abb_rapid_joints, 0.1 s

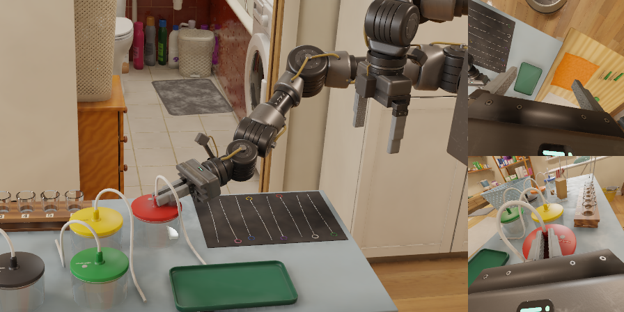R joints 89 23 -122 67 7 -32 -67, 858 -189 96, 96 17 -22, 17 -99 -1, 10. L joints 144 1 -133 72 -73 63 150, 548 122 346, 0 0 -100, 0 100 0, 110. Torso joints 656. Camera 1303 1220 904, -36 -83 -43, -93 37 6
T_ROB_R: MoveAbsJ [89.4,22.8,-122.0,66.7,6.7,-32.2,-66.6], vmax, fine, tool0;
T_ROB_R: g_MoveTo 10.3;
T_ROB_L: MoveAbsJ [143.6,0.5,-133.0,72.2,-73.0,62.7,149.6], vmax, fine, tool0;
T_ROB_L: g_MoveTo 110.0;
Set_torso [656.4];

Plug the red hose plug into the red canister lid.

T_ROB_R: MoveAbsJ [89.0,22.6,-122.1,66.3,7.0,-32.1,-66.7], vmax, fine, tool0;
T_ROB_R: g_MoveTo 24.3;
